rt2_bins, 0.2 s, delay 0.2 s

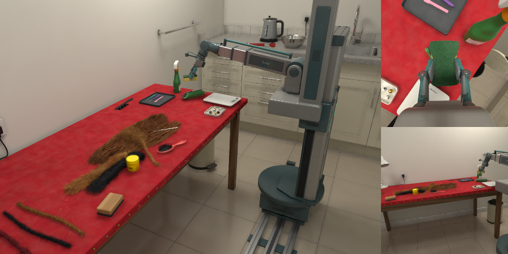R 749 31 904, 39 26 -88, 56 -83 0, 43. Base. Camera -276 1866 1539, 44 -78 -44, -88 -48 -2

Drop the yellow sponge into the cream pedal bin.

0 128 128 128 128 128 128 146 128 80 128
